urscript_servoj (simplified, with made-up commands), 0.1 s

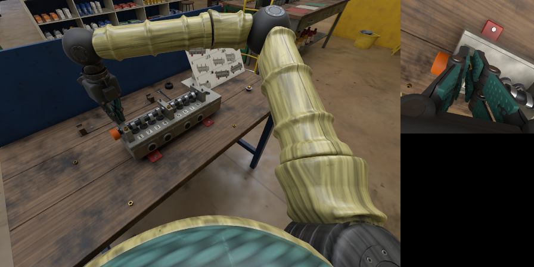R joints 109 24 84 105 -74 -86 -129, 656 70 177, 2 1 -100, 49 -87 0, 6. Torso joints 582. Base. Camera 124 -31 570, 63 -26 -73, -38 -92 0
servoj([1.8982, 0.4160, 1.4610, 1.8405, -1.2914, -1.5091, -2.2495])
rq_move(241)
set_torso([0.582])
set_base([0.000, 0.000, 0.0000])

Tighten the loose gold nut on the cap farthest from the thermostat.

servoj([1.9168, 0.4132, 1.4381, 1.8385, -1.2711, -1.4911, -2.0824])
rq_move(255)
set_base([0.000, 0.000, -0.0002])
